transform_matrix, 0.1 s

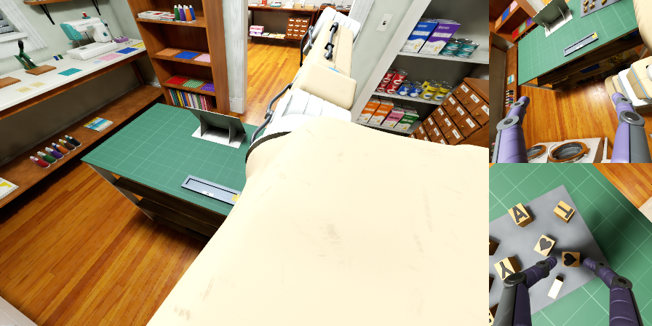R -8 -606 919, -25 -22 -94, -67 74 1, 42, tips 0 -30 146, 0 29 147. L 288 44 1252, 25 -58 -77, -88 19 -43, 126, tips 0 75 146, 0 -74 147. Base. Head -70 50. Camera 40 -75 1504, 22 -60 -77, -94 -34 0
right matrix: -0.695 -0.673 -0.254 -0.008 -0.635 0.739 -0.223 -0.606 0.338 0.006 -0.941 0.919; gripper: 0.042; thumb: 0.000 -0.030 0.146; index: 0.000 0.029 0.147
left matrix: -0.398 -0.881 0.255 0.288 -0.790 0.189 -0.583 0.044 0.466 -0.433 -0.772 1.252; gripper: 0.126; thumb: 0.000 0.075 0.146; index: 0.000 -0.074 0.147
base: 0.000 0.000 0.000
head: -1.222 0.873

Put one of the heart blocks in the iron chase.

right matrix: -0.694 -0.674 -0.253 -0.008 -0.636 0.739 -0.223 -0.606 0.338 0.006 -0.941 0.917
left matrix: -0.399 -0.881 0.255 0.288 -0.790 0.188 -0.584 0.045 0.466 -0.434 -0.771 1.252
